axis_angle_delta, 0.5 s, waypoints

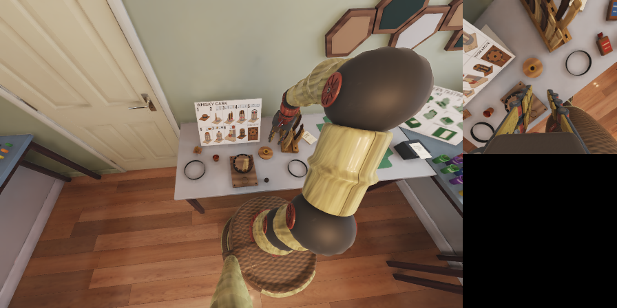R 446 -189 249, -1 0 -100, -76 -65 0, 34. Base. Camera 40 172 941, 48 -13 -87, -26 -97 0

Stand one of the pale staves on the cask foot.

position: 1.9 -5.5 -0.1; rotation: -0.01 0.00 -1.00 54.9
base: 0.0 0.0 0.0
